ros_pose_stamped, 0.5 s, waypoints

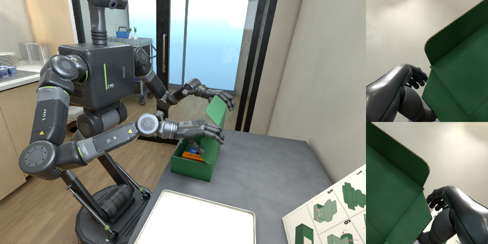R 574 -125 194, 60 31 -74, 65 34 68, 59, tips 10 8 124, 21 83 125, 4 83 125, -13 83 122, -27 85 109. L 543 189 194, 65 -19 -73, -71 20 -68, 60, tips 10 -8 124, 21 -83 126, 4 -83 125, -12 -83 122, -28 -86 109. Base. Camera 719 -713 557, -35 83 -43, 91 42 5
right_pose: {position: {x: 0.5735, y: -0.1246, z: 0.1939}, orientation: {x: 0.484, y: 0.796, z: 0.311, w: 0.188}}
right_gripper: {position: 0.0592}
right_thumb: {thumb_x: 0.0100, thumb_y: 0.0085, thumb_z: 0.1236}
right_index: {index_x: 0.0211, index_y: 0.0827, index_z: 0.1253}
right_middle: {middle_x: 0.0041, middle_y: 0.0827, middle_z: 0.1252}
right_ring: {ring_x: -0.0125, ring_y: 0.0831, ring_z: 0.1220}
right_little: {little_x: -0.0273, little_y: 0.0855, little_z: 0.1089}
left_pose: {position: {x: 0.5433, y: 0.1888, z: 0.1941}, orientation: {x: -0.562, y: 0.742, z: -0.293, w: 0.219}}
left_gripper: {position: 0.0597}
left_thumb: {thumb_x: 0.0104, thumb_y: -0.0084, thumb_z: 0.1241}
left_index: {index_x: 0.0210, index_y: -0.0829, index_z: 0.1257}
left_middle: {middle_x: 0.0041, middle_y: -0.0833, middle_z: 0.1254}
left_ring: {ring_x: -0.0124, ring_y: -0.0831, ring_z: 0.1217}
left_little: {little_x: -0.0277, little_y: -0.0858, little_z: 0.1092}
base: {forward: 0.0000, left: 0.0000, turn_left: 0.000}

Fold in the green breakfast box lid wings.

right_pose: {position: {x: 0.5607, y: -0.0945, z: 0.1927}, orientation: {x: 0.486, y: 0.832, z: 0.264, w: 0.039}}
right_gripper: {position: 0.0587}
right_thumb: {thumb_x: 0.0210, thumb_y: 0.0100, thumb_z: 0.1248}
right_index: {index_x: 0.0210, index_y: 0.0834, index_z: 0.1253}
right_middle: {middle_x: 0.0041, middle_y: 0.0833, middle_z: 0.1252}
right_ring: {ring_x: -0.0125, ring_y: 0.0837, ring_z: 0.1220}
right_little: {little_x: -0.0273, little_y: 0.0867, little_z: 0.1089}
left_pose: {position: {x: 0.5381, y: 0.1564, z: 0.1931}, orientation: {x: -0.567, y: 0.779, z: -0.260, w: 0.069}}
left_gripper: {position: 0.0589}
left_thumb: {thumb_x: 0.0214, thumb_y: -0.0110, thumb_z: 0.1246}
left_index: {index_x: 0.0210, index_y: -0.0830, index_z: 0.1259}
left_middle: {middle_x: 0.0042, middle_y: -0.0839, middle_z: 0.1249}
left_ring: {ring_x: -0.0124, ring_y: -0.0838, ring_z: 0.1217}
left_little: {little_x: -0.0277, little_y: -0.0870, little_z: 0.1092}
base: {forward: -0.0002, left: 0.0000, turn_left: 0.000}
